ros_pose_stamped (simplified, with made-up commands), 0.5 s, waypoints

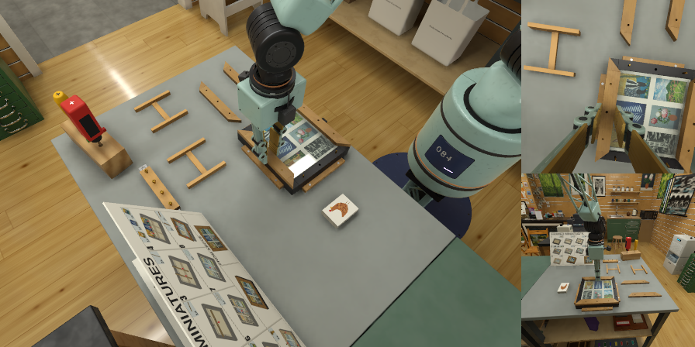R 651 -287 881, 0 0 -100, -100 -1 0, 27. Base. Camera 972 73 1583, -32 -39 -86, -78 62 1
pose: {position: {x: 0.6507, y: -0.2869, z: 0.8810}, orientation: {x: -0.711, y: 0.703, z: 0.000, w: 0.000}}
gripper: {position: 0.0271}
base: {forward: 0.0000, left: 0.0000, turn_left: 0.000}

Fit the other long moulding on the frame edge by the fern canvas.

pose: {position: {x: 0.6507, y: -0.2870, z: 0.8785}, orientation: {x: -0.711, y: 0.703, z: -0.001, w: 0.001}}
gripper: {position: 0.0421}
base: {forward: 0.0000, left: 0.0001, turn_left: 0.000}
